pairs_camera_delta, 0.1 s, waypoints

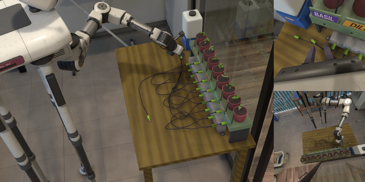R 252 -217 1915, 49 25 84, 69 47 -55, 28. Base. Camera 1335, -10 -69 -72

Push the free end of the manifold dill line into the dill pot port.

position x=+5 y=-5 z=+20 rotation rx=-0.9 ry=-6.9 rz=-7.2 | base forward=+1 left=+0 turn_left=+0.0
